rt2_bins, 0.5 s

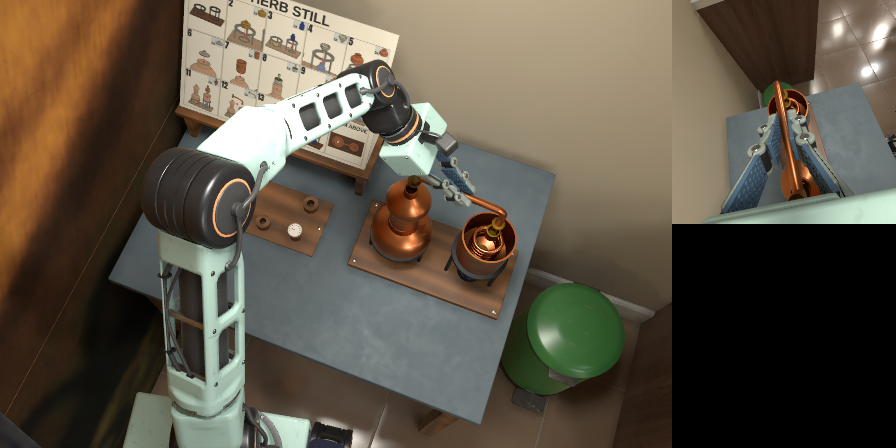R 497 -292 354, -13 -62 -77, -98 21 -1, 12. Base. Camera -2 -159 1416, 36 6 -93, 16 -99 0

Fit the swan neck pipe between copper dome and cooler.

0 128 128 122 128 128 128 254 128 128 128
